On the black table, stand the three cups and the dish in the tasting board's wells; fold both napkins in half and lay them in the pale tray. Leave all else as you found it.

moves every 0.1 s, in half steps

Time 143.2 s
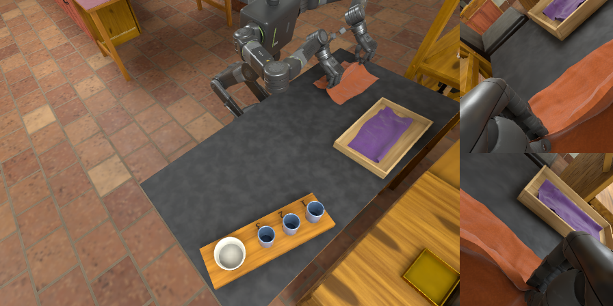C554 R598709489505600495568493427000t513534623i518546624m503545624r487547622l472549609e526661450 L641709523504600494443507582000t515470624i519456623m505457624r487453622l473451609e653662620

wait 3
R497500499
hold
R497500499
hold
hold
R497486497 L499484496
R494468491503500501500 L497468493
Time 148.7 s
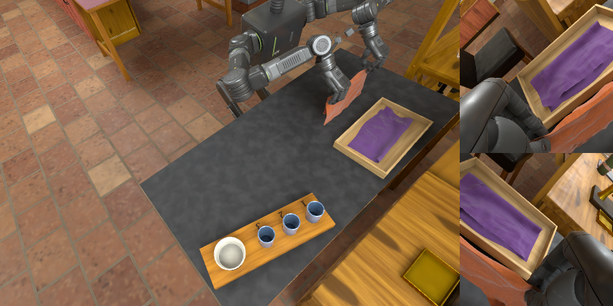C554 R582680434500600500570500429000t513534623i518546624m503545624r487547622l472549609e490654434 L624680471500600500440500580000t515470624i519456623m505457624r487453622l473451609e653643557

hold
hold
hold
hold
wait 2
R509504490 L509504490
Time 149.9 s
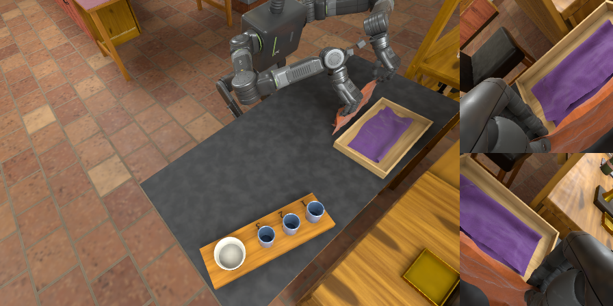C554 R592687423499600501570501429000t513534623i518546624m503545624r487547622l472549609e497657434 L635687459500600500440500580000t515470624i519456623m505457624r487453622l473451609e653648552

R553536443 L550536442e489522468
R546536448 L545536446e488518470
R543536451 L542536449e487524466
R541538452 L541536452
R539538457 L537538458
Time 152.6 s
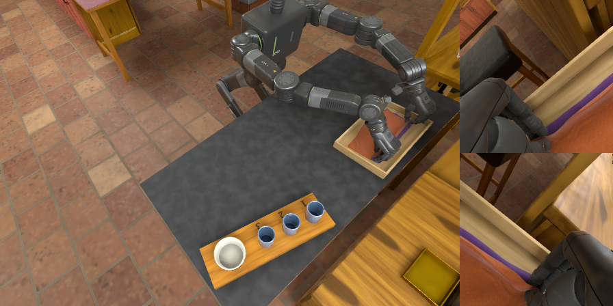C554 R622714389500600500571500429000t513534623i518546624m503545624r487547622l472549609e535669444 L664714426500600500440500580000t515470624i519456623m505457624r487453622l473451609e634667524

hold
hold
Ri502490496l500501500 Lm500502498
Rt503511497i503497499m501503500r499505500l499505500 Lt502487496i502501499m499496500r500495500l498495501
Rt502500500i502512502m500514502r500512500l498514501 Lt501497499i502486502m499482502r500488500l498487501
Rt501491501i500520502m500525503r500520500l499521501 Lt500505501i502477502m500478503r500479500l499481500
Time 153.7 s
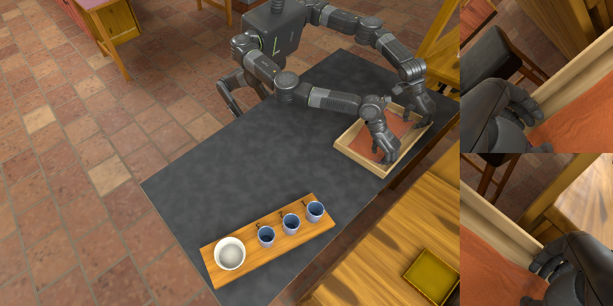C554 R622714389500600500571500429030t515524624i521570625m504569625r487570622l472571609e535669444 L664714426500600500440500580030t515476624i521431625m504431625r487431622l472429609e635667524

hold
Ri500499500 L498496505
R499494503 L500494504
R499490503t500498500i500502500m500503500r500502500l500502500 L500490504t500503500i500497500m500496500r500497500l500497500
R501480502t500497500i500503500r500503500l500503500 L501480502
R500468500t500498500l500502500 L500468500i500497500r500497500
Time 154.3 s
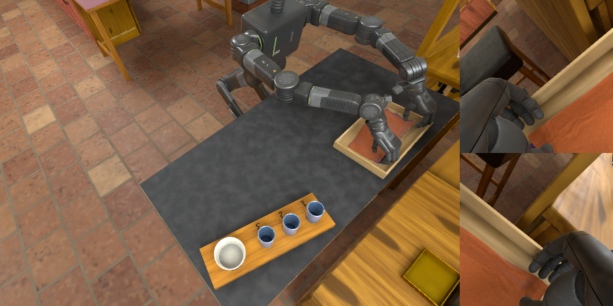C554 R622713389500600500571500429032t515523624i521570626m504571625r487571622l472573609e535668444 L664713426500600500440500580033t515477624i521429625m504429625r487429622l472426609e635666524

R500454500t500495500i500505500m500505500r500505500l500505500 L500454500t500505500i500495500m500495500r500495500l500495500
R499444503 L499446503t500504501
R493430509 L493430509
R485420517 L488420520t500502500i500498500m500498500r500498500l500498500e508454510
R465422531t500494500i500506500m500506500r500506500l501504500 L475422540t500507500i500493500m500493500r500493500l500493500
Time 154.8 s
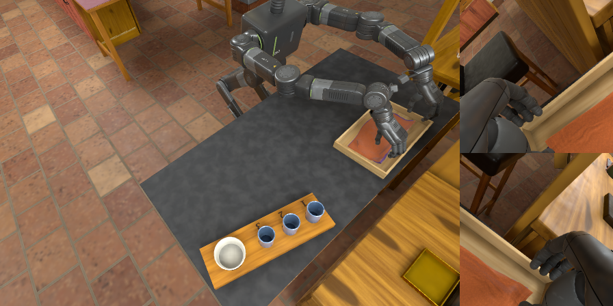C554 R621699390500600500571500429043t515518624i521576626m504576625r487576622l472578609e535661445 L664699426500600500440500580044t515483625i521424625m504423625r487423622l472421609e634659524

R446438549500498500500t500488500i500511500m500511500r500511500l500511500 L462438562t500512500i500488500m500488500r500488500l501491501
R426454563t500484500i500516500m500515500r500515500l500515498 L451454584t500517500i500484500m500484500r500485500l501489499
R418460571500496500500t500486500i500513500m500513500r500513499l500512498 L444460593501502502500r500488499l501493498
R412462576 L441462601501504502500l500494498e554478582
R412462577l500503499 L441462601e542472580
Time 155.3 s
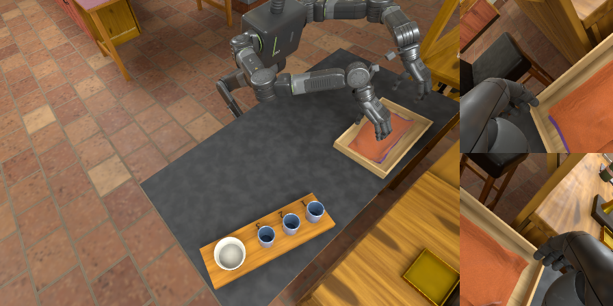C554 R605687403500600499572499430078t515500625i522593626m504593625r487594621l472595607e511657435 L652687444500600499441501581079t515500624i521406626m504406625r487406621l473407608e649651543

R415466574503498501500 L444466597l499497499
R420468570503496501500 L445468590503502501500
R436474555 L456476573
R454480542 L467482552
R475490523 L481488529l500498499
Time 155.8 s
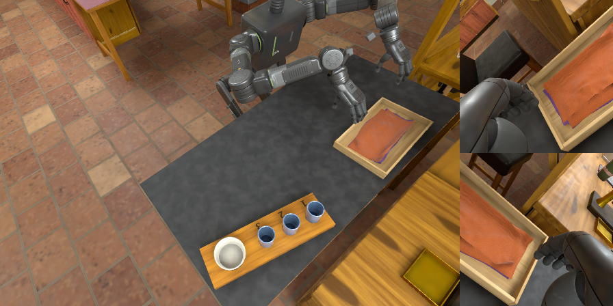C554 R588680418500600500573499432080t515499625i522594626m504594625r487595621l472596607e494655434 L641681463500600500442500582080t515501624i521406626m504406625r487405621l472406608e654647557

hold
L500498504
hold
hold
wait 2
R501496502
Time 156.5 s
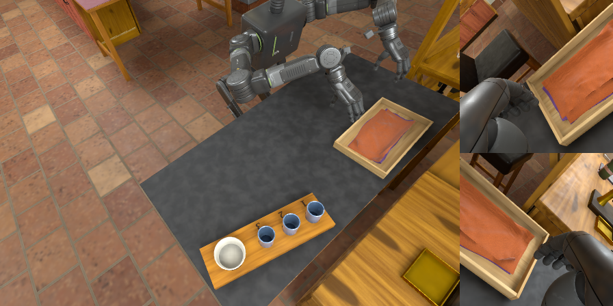C554 R587680419500600500573500432080t515499625i522594626m504594625r487595621l472596607e493655434 L640680465500600501442500582080t515501624i521406626m504406625r487405621l473407608e655647558

L500498500
hold
hold
hold
R511508496497498497500t500503500i499498500m500496500r500495500l500498501
R523518487494498496500t500509500i499492500m500490500r500489500l500493503
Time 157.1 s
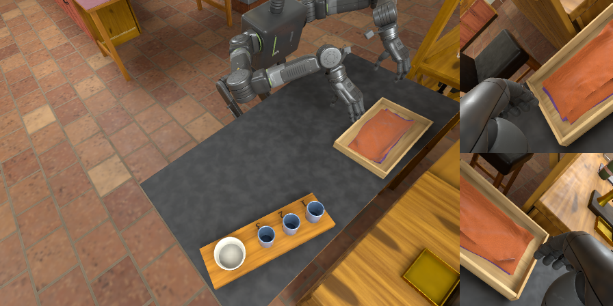C554 R587680419500600500573500432080t515499625i521594626m504594625r487594621l472596607e493655434 L640680465500600501442500582080t515501624i521406626m504406625r487405621l473407608e654647557

R537528479493498494500t500511500i500490500m500488500r500487500l500490502
R542530475493498492500t500511500i500490500m500488500r500488500l500489502
R545534474493496492500t500510500i500490500m500495500r500495500l500495500
R544534474493496492500t500503500i500496500m500495500r500497500l500495500
R544532474493496492500t500502500i500496500l500496500
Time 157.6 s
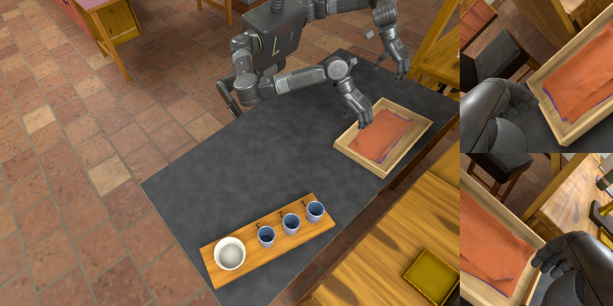C554 R598688412506600495575492434050t515514625i521579626m504580625r487579621l472583609e499660433 L640680464500600501442500582080t515501624i521406626m504406625r487405621l473407608e654647557

R545532474492498490500t500499500m500499500
R545532474492496490500t501506499i500495499m500499499
R544534474493496492500t500501500i500499500m501500500
R544532474493496492500t500504500i500498500m500498500
R544534474493498492500t500499500i500502500m500500501
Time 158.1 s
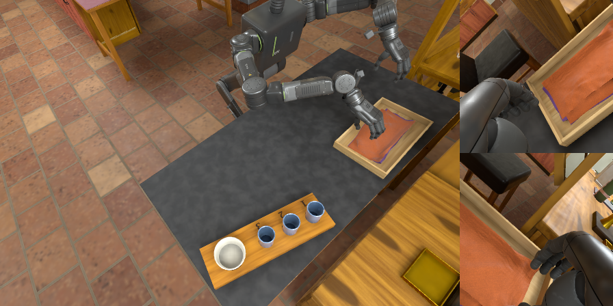C554 R609696405513599489576483437046t515516624i521576626m504577625r487578621l472580609e506665434 L640680465500600501442500582080t515501624i521406626m504406625r487405621l473407608e654647557

R544534474492498490500i500501500
R540538476492498490500t500499500m500501500
R529538482
R519540488496498495500
R509540494
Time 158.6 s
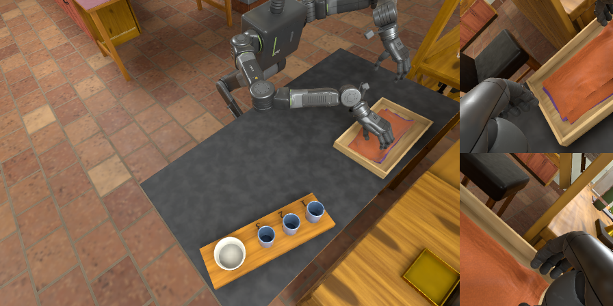C554 R618706400519597485576476440047t515516624i521577626m504578625r487578621l472580609e512671435 L640680465500600501442500582080t515501624i521406626m504406625r487405621l473407608e654647557

R500542500
R491532504
R483522507
R475512508
R471506509
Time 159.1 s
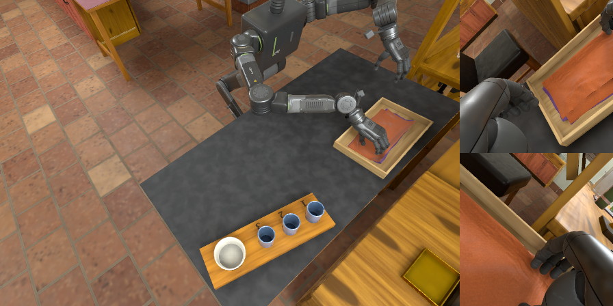C554 R616713400519597484576475440047t515516624i521577626m504578625r487578621l472580609e510675435 L640680465500600501442500582080t515501624i521406626m504406625r487405621l473407608e654647557

R471500507
R472500507
R472502507
R475502508
R475502508
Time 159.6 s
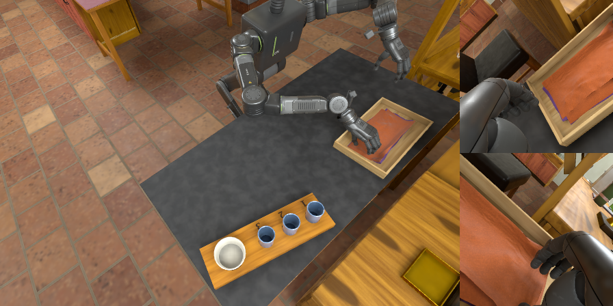C554 R610714401519597484576475440046t515516624i521577626m504578625r487578621l472580609e503675434 L640680465500600501442500582080t515501624i521406626m504406625r487405621l473407608e654647557

R480500508
R485500506
R494498502
R499494503
R501486502
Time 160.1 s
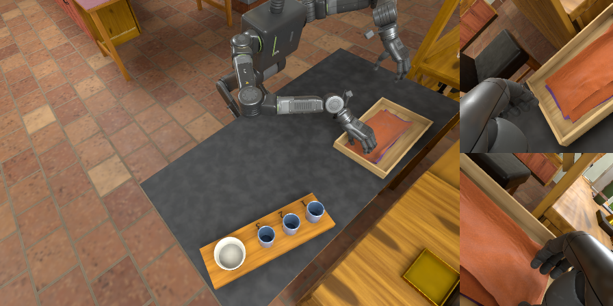C554 R607714402519597485576475440045t515517624i521577626m504578625r487578621l472580609e500675433 L640680465500600501442500582080t515501624i521406626m504406625r487405621l473407608e654647557

R499466503
R495442504501500502500t500497500i500502500m500502500r500502500l500503500
R481418518504502505500t500492500i500508500m500508500r500508500l500508500
R464406534508504510500t500487500i500513500m500513500r500513500l501510499
R445404547512506515500t500485500i500514500m500514500r500514500l501510498
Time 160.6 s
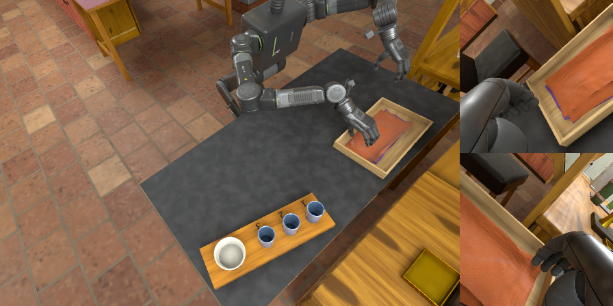C554 R604701405516598487576479438060t515509625i521585626m504585625r487586621l472588609e498668433 L640680464500600501442500582080t515501624i521406626m504406625r487405621l473407608e654647557

R438408555515508518500t500490500
R437418557516508519500l500504499
R441424553515508518500l499503499
R454442542512506515500
R468460528510504509500
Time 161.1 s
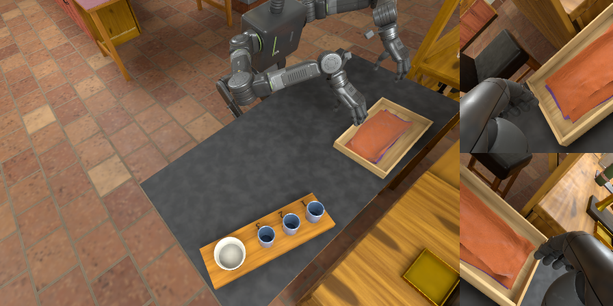C554 R589682417503600497573496432080t515499625i521594626m504594625r487595621l472595607e493657434 L640680465500600501442500582080t515501624i521406626m504406625r487405621l473407608e654647557

R482480515
hold
hold
hold
hold
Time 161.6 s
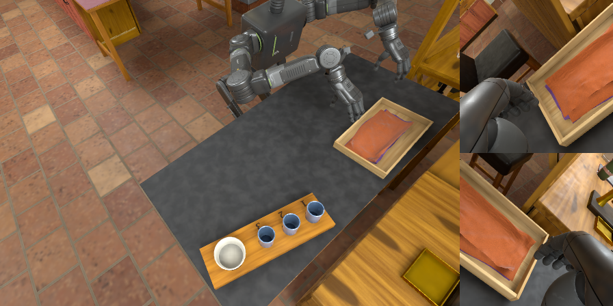C554 R587680419501600500573499432080t515499625i521594626m504594625r487595621l472596607e493655434 L640680464500600501442499582080t515501624i521406626m504406625r487405621l473407608e654647557

hold
hold
L499498503
hold
hold
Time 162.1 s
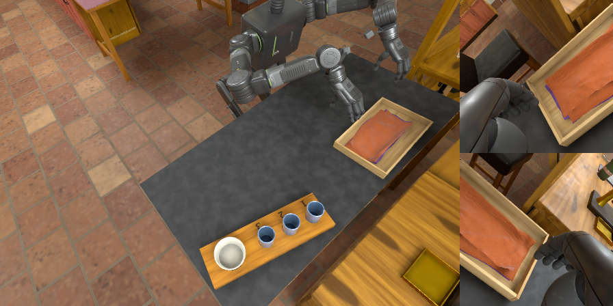C554 R587680419501600500573499432080t515499625i521594626m504594625r487595621l472596607e493655434 L640680465500600501442500582080t515501624i521406626m504406625r487405621l473407608e654647557

done
